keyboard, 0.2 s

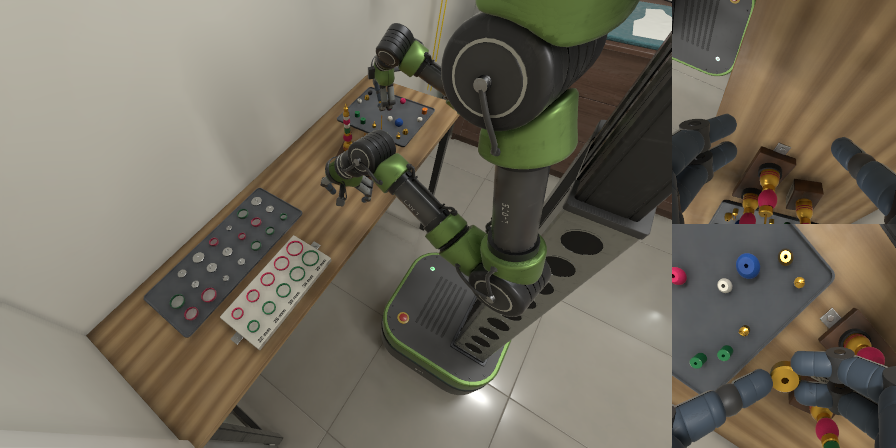R 93 672 912, -1 100 1, 25 1 -97, 13, tips 0 -16 129, 12 13 131, -12 14 131. L -20 694 575, 6 96 27, -97 0 24, 71, tips 0 45 145, 12 -43 146, -12 -43 147. Base. Camera 1629, -7 82 56, 100 8 0

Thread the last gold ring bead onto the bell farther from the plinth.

R> a3 r23 s28 q8 x13
